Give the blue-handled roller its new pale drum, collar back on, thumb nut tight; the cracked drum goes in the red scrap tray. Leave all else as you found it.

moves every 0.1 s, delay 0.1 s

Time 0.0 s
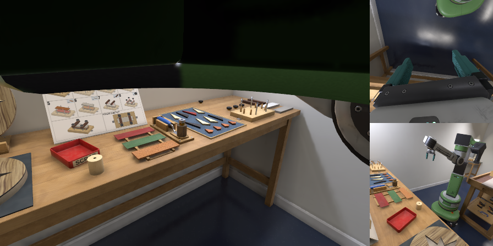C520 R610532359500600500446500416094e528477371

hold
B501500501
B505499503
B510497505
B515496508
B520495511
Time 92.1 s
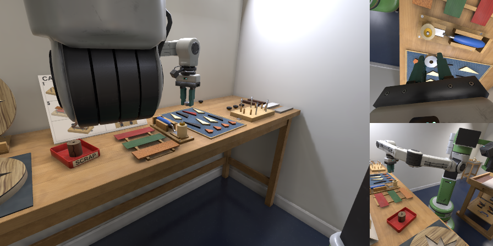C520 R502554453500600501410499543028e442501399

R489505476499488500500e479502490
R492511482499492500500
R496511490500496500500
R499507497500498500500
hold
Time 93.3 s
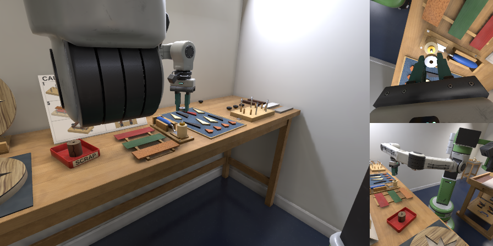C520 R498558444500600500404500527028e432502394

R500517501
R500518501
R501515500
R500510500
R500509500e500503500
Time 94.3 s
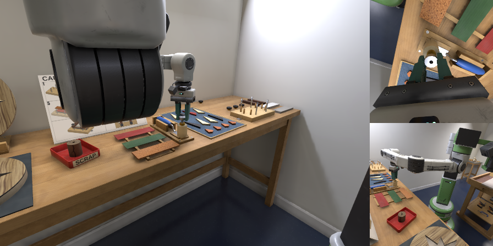C520 R498569445500600500404500527028e433507395

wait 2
R500506499
R500501499
R500493499
R500483499
R500475500
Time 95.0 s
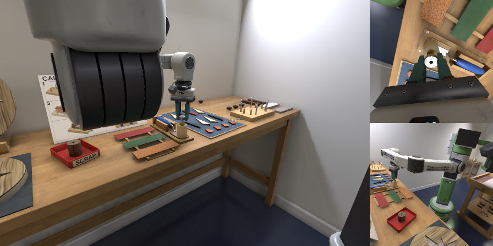C520 R498567445500600500404500527028e433508395

R500475500
R500481500
R500487500e501489500
hold
hold
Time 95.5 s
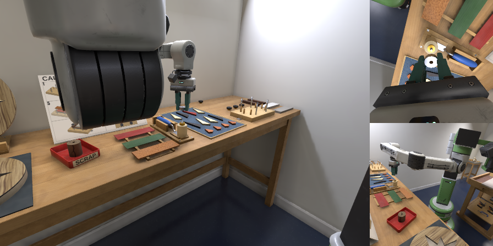C520 R498557445500600500404500527028e433502395

R500500500
hold
R500500500
R500502499
R500505499
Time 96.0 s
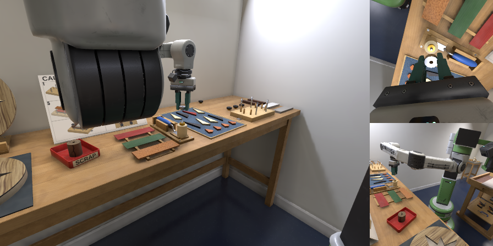C520 R498557445500600500404500527028e433501395

R499509499
R499514499
R499517499
R500517499
R500514499
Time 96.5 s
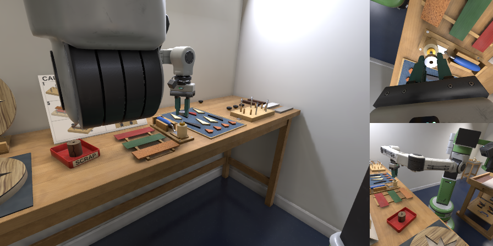C520 R498564444500600500404500527028e432505394

R500511500
R500509500
R500509500
R500507500
R500505500
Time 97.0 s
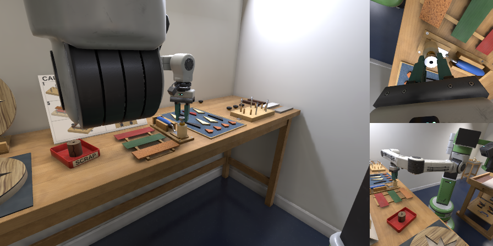C520 R498570444500600500404500527028e432509394

hold
hold
R500501499500513500500e501497501
R500501499500527500500
R500501499500539500500
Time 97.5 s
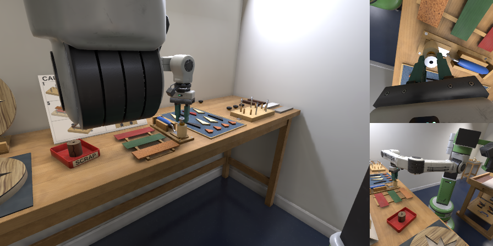C520 R498570444500600500408500539028e432509394

R500501500500546501500e500499500
R500501500500550501500
R500501500500551501500e502500501
R500501500500552501500
R500501500501552501500e500498500
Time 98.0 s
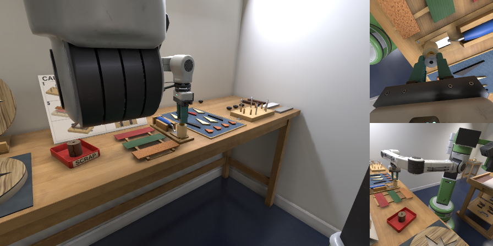C520 R498570444500600499469501595028e432509394

R500501500501551500500
R500501501501551500500e501499501
R500501501500551500500
R500501501501551500500e500500500
R500501501501551500500
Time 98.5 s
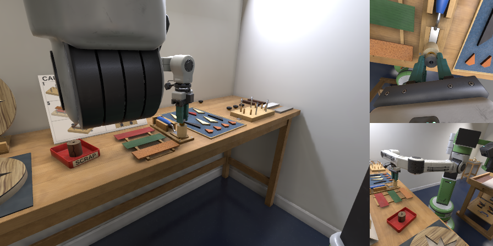C520 R498570444500600499551501586028e432509394

R500501501501551500500
R500501501501551500500
R500501500500551500500
R500501500500551500500
R501501500500550500500
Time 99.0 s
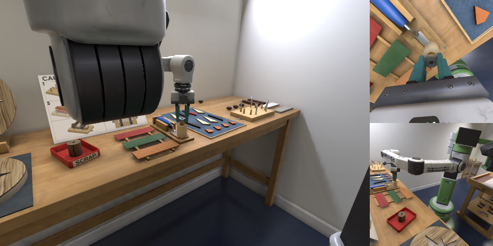C520 R498570444500600500600500500028e432510394

R501501500500543500500
R501501500500533500510
R501501500501519500500e499490500
hold
R501501500500501500500
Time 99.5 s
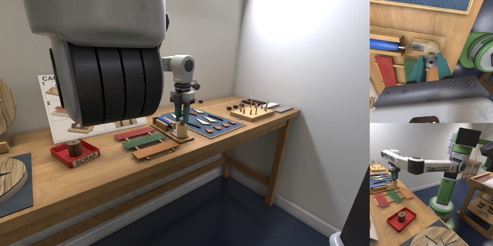C520 R498570444499600500583501445028e432509394

hold
hold
hold
hold
R500499500500486500500
R500499500500471500500
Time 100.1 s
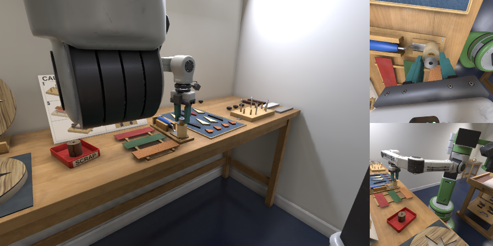C520 R498571444500600500584500446038e432509394

R500500500500459500500e500499500
R500500500501450500500
R500500500501446500500e498498499
R500500499500445499500
R500499500500445500500
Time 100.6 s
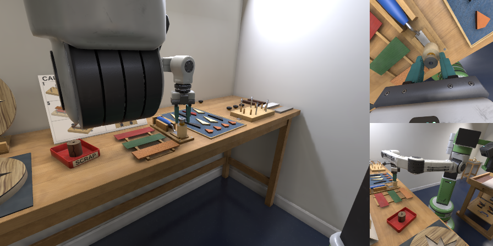C520 R498571444500600500596500527038e432509394

R500499500500445500500e500498500
R501500500500445500500
R500500500500445500500
R500501500500445500500e500501500
R500499500500445500500
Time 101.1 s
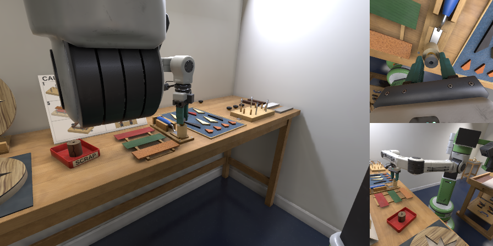C520 R498571444500600500527500596038e432509394

R500499500500445500500e500498500
R500500500500445500500
R500499500500445500500e500499500
R500500499500445500500
R500499500500445500500
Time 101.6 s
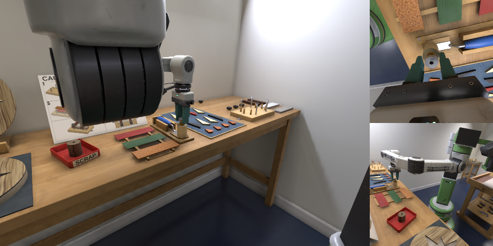C520 R498571444500600500433500574038e432509394

R501500500500445500500e500499500
R500500500500445500500
R500500499500445500500e500500500
R500499500500445500500
R501500500500445500500e500499500
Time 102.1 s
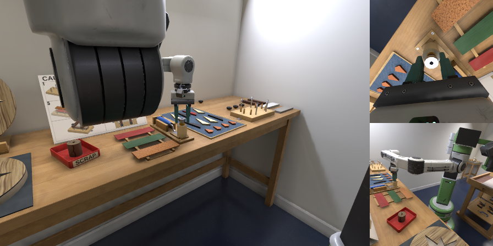C520 R498571444500600500402500482038e432509394

R500501500500445500500
R500499500501445500500e498499499
R500499500501445500500
R500499500500445500500e500499500
R500499500500445500500
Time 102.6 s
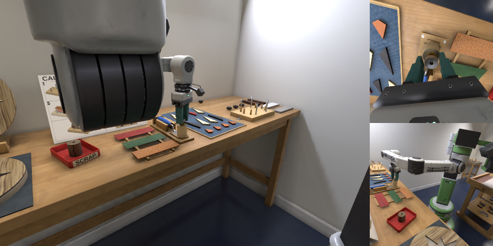C520 R498571444500600500463500407038e432509394

R500500500500447500500
R500501499500454499500e500502500
R500500500500464500500
R500500500500480500500
R501501500500493500500
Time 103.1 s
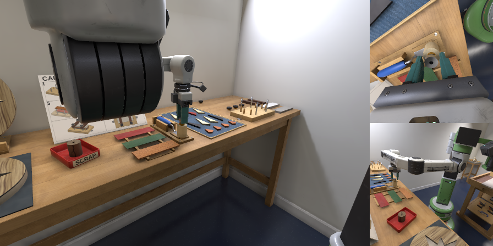C520 R498571444500600500542500409038e432509394

hold
R500499499500500500462
hold
hold
hold
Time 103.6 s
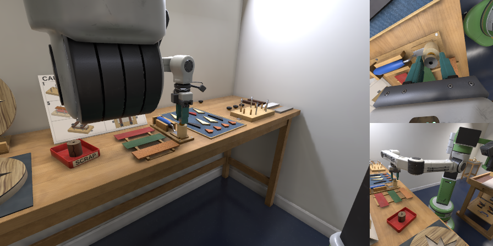C520 R498571444500600500545500411037e432510394

hold
hold
R500500500500503500500
R500500500500514500500
R500500500500527500500e501497501
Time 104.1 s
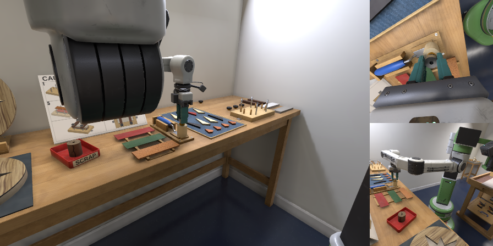C520 R498571444500600500541500409028e432510394

R500500500500540500500
R500500500500550500500
R500500500500554500500e500500500
R500500500500555500500
R500500500500555500500e500498500
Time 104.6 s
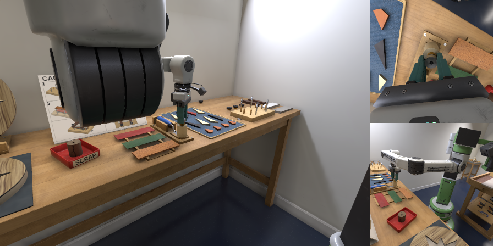C520 R498571444500600500461500408028e432510394

R500500500500555500500
R500500500500555500500e501498501
R501500500500555500500
R501500500500555500500e500498500
R501500500500555500500
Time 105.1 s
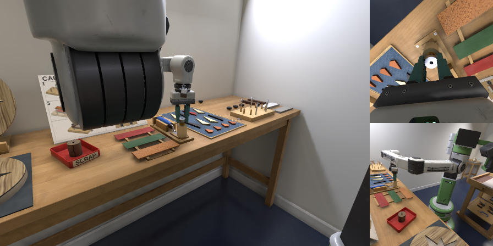C520 R498571444500600500401500484028e432509394

R500500500500555500500
R500500500500556500500e500501500
R500500500500556500500
R500500500500555500500e500499500
R500500500500555500500
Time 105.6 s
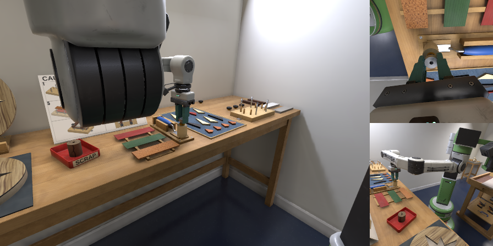C520 R498571444500600500435500576028e432509394

R500500500500555500500e500499500
R500500500500555500500
R500500500500555500500e501497501
R500500500500555500500
R500500500500555500500
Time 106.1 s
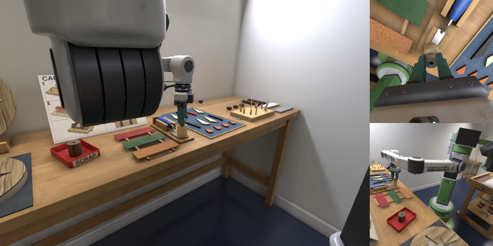C520 R498571444500600500530500595028e432509394

R500500500500555500500e500500500
R500500500500555500500
R500500500500555500500e500498500
R501500500500555500500
R501500500500555500500e500498500
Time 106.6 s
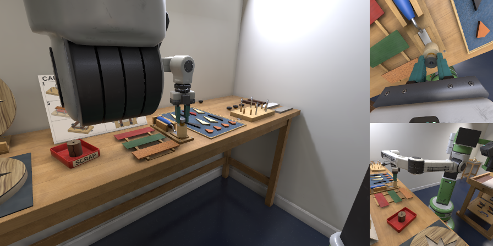C520 R498571444500600500597500525028e432509394

R500500500500554500500
R500500500500546500500
R500500500500536500510e498499501
R500500500500521500500
hold
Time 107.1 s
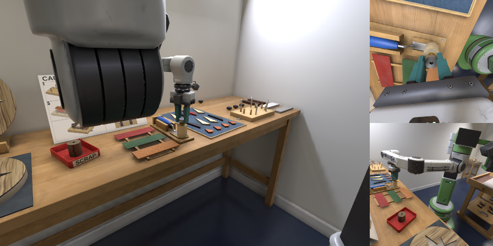C520 R498571444500600500585500447028e432509394

hold
hold
hold
hold
hold
R500500500500486500500
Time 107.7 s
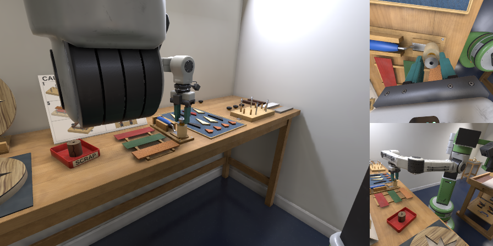C520 R498571444500600500583500445038e432509394

R500500500500471500500
R500500500501459500500e499498500
R501499500501451500500
R500499500500446500500
R500500500500445500500e500499500
